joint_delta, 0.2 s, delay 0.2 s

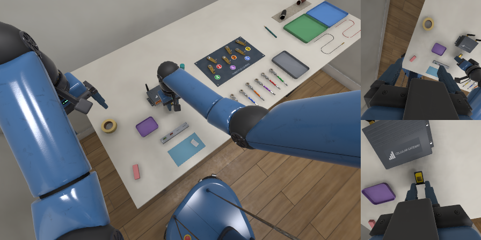R joints 9 21 60 0 -81 12, 544 -289 844, 0 0 -100, -37 -93 0, 23. L joints -24 40 75 0 -114 24, 594 -18 1100, 0 0 -100, 0 -100 0, 94. Torso joints 818. Base. Camera 274 -39 1491, 28 -31 -91, -77 -64 -1

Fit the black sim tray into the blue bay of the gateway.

R498535436500527430496 B500500500
